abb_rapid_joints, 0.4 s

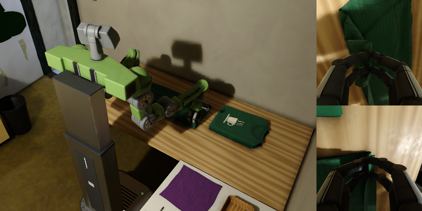R joints 14 9 65 21 109 154 -81, 487 -319 48, -34 0 -94, -94 0 34, 0, tips 18 -8 143, 18 7 143, -18 8 143, -18 -8 143. L joints -4 -10 75 57 118 149 -72, 534 172 140, 14 0 -99, 96 -25 14, 0, tips 19 9 144, 18 -7 142, -18 -8 143, -18 7 143. Torso joints 661. Base. Camera -759 -900 1305, 63 44 -64, 57 -82 0
T_ROB_R: MoveAbsJ [13.7,9.1,65.3,21.5,109.0,154.4,-80.8], vmax, fine, tool0;
T_ROB_R: g_MoveTo 0.0;
T_ROB_R: Set_thumb [18.4,-8.4,143.3];
T_ROB_R: Set_index [18.4,7.0,142.6];
T_ROB_R: Set_middle [-18.4,7.9,143.2];
T_ROB_R: Set_ring [-18.4,-7.8,143.1];
T_ROB_L: MoveAbsJ [-3.5,-10.1,74.7,56.9,118.2,149.2,-72.2], vmax, fine, tool0;
T_ROB_L: g_MoveTo 0.0;
T_ROB_L: Set_thumb [18.9,8.9,143.5];
T_ROB_L: Set_index [18.4,-6.7,142.0];
T_ROB_L: Set_middle [-18.4,-7.9,142.7];
T_ROB_L: Set_ring [-18.4,7.5,143.1];
Set_torso [660.6];
Set_base [0.0,0.0,0.0];

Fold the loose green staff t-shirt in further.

T_ROB_R: MoveAbsJ [13.0,18.8,59.4,12.5,109.9,152.3,-78.2], vmax, fine, tool0;
T_ROB_R: Set_thumb [18.4,18.7,125.3];
T_ROB_R: Set_index [18.4,-30.9,114.6];
T_ROB_R: Set_middle [-18.4,-30.9,114.9];
T_ROB_R: Set_ring [-18.4,30.3,115.0];
T_ROB_L: MoveAbsJ [-3.0,6.5,62.5,45.3,124.4,141.8,-77.6], vmax, fine, tool0;
T_ROB_L: Set_thumb [18.3,-19.2,125.4];
T_ROB_L: Set_index [18.4,29.9,115.1];
T_ROB_L: Set_middle [-18.4,29.9,114.7];
T_ROB_L: Set_ring [-18.4,-30.6,114.1];
Set_torso [659.6];
Set_base [0.1,0.0,0.0];
